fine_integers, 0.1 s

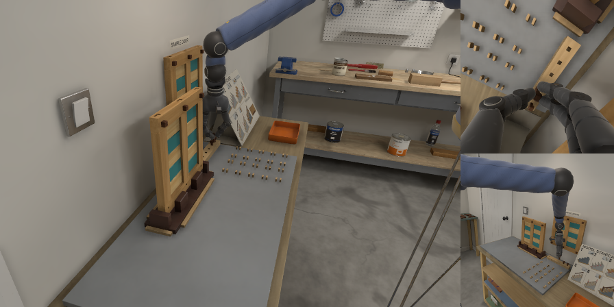R 865 -458 122, 4 -11 -99, 89 45 -1, 4, tips 0 -15 176, 15 9 177, -15 14 178. Base. Camera 492 643 637, 23 -85 -46, -96 -28 4
86464,-45756,12166,15948,25892,-1137,414,0,-1475,17623,1517,949,17662,-1517,1429,17837,0,0,0

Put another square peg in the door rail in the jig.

83954,-45958,12573,16057,25931,-1025,0,0,-1177,17504,1517,1057,17720,-1517,985,17646,3,6,1
